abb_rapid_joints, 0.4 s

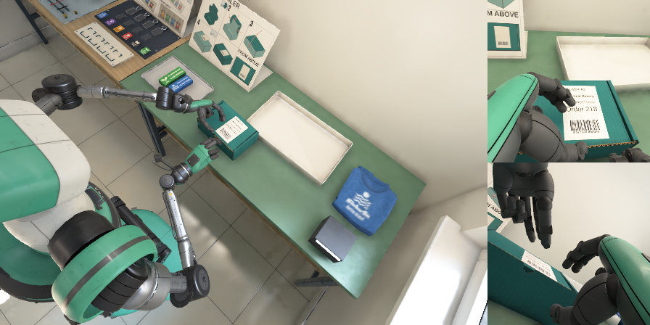R joints 21 26 -58 114 -62 -67 82, 512 -45 88, 80 -6 -59, 59 -6 81, 52, tips 15 14 124, 23 79 125, 7 82 125, -10 41 66, -21 39 59. L joints 65 41 -68 101 45 -44 85, 586 10 124, 7 -68 -73, -99 -12 1, 49, tips 15 -15 124, 24 -79 125, 6 -79 126, -10 -41 64, -22 -40 58. Torso joints 242. Base. Camera 163 -381 974, 39 22 -89, 66 -74 11
T_ROB_R: MoveAbsJ [21.4,25.8,-58.2,113.7,-61.8,-67.3,82.3], vmax, fine, tool0;
T_ROB_R: g_MoveTo 51.5;
T_ROB_R: Set_thumb [15.3,14.4,124.0];
T_ROB_R: Set_index [23.3,79.4,125.2];
T_ROB_R: Set_middle [6.6,82.4,124.5];
T_ROB_R: Set_ring [-10.0,40.7,66.2];
T_ROB_R: Set_little [-21.1,39.4,59.2];
T_ROB_L: MoveAbsJ [65.4,41.2,-68.0,101.2,44.9,-43.7,85.5], vmax, fine, tool0;
T_ROB_L: g_MoveTo 49.0;
T_ROB_L: Set_thumb [15.2,-14.7,124.1];
T_ROB_L: Set_index [24.0,-78.7,125.4];
T_ROB_L: Set_middle [6.2,-78.7,125.6];
T_ROB_L: Set_ring [-10.3,-40.9,63.8];
T_ROB_L: Set_little [-21.9,-40.4,57.7];
Set_torso [242.3];
Set_base [0.0,0.0,0.0];

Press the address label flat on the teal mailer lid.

T_ROB_R: MoveAbsJ [20.9,39.3,-53.4,126.7,-51.0,-63.0,79.6], vmax, fine, tool0;
T_ROB_R: g_MoveTo 50.4;
T_ROB_R: Set_thumb [15.3,14.7,124.0];
T_ROB_R: Set_index [23.3,78.8,125.2];
T_ROB_R: Set_middle [6.7,79.3,125.5];
T_ROB_R: Set_ring [-10.1,40.8,65.8];
T_ROB_R: Set_little [-20.8,39.4,59.2];
T_ROB_L: MoveAbsJ [67.1,55.0,-67.1,105.6,57.9,-39.0,77.5], vmax, fine, tool0;
T_ROB_L: g_MoveTo 50.5;
T_ROB_L: Set_thumb [15.2,-13.9,124.1];
T_ROB_L: Set_index [23.9,-79.4,125.4];
T_ROB_L: Set_middle [6.1,-78.8,125.6];
T_ROB_L: Set_ring [-10.0,-39.9,65.6];
T_ROB_L: Set_little [-21.9,-39.4,58.6];
Set_base [-0.1,0.0,0.0];
